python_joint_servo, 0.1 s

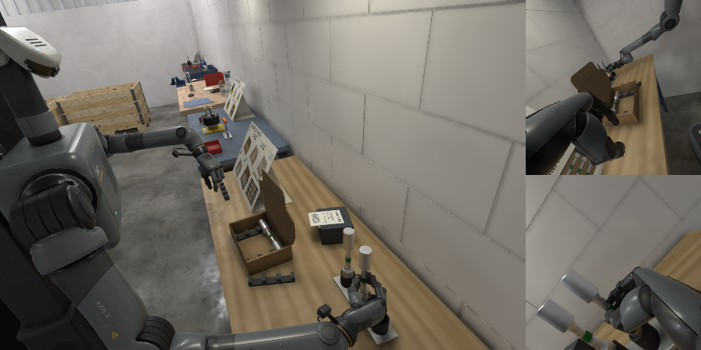R joints 8 25 12 70 120 -36 -10, 649 -347 928, 56 83 -1, 83 -56 0, 8, tips 16 34 123, 24 58 125, 6 58 124, -14 42 57. L joints -12 69 1 124 103 -61 -43, 420 264 982, -5 -21 -98, -44 88 -17, 17, tips 16 -24 123, 26 -70 125, 6 -44 75, -13 -40 66. Torso joints 749. Base. Camera 273 -745 1548, 30 83 -48, 91 -40 -13
right.servo_j([0.132, 0.436, 0.216, 1.225, 2.093, -0.628, -0.166])
right.gripper.move(0.008)
right.move_thumb(0.016, 0.034, 0.123)
right.move_index(0.024, 0.058, 0.125)
right.move_middle(0.006, 0.058, 0.124)
right.move_ring(-0.014, 0.042, 0.057)
left.servo_j([-0.201, 1.199, 0.012, 2.159, 1.800, -1.058, -0.751])
left.gripper.move(0.017)
left.move_thumb(0.016, -0.024, 0.123)
left.move_index(0.026, -0.070, 0.125)
left.move_middle(0.006, -0.044, 0.075)
left.move_ring(-0.013, -0.040, 0.066)
torso.move(0.749)
base.move(0.000, 0.000, 0.000)

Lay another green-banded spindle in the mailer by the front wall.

right.servo_j([0.129, 0.437, 0.217, 1.232, 2.094, -0.628, -0.162])
right.gripper.move(0.000)
right.move_thumb(0.021, 0.063, 0.111)
right.move_index(0.023, 0.041, 0.118)
right.move_middle(0.006, 0.045, 0.117)
right.move_ring(-0.013, 0.042, 0.056)
left.servo_j([-0.201, 1.199, 0.012, 2.160, 1.799, -1.057, -0.749])
left.gripper.move(0.016)
left.move_index(0.025, -0.070, 0.125)
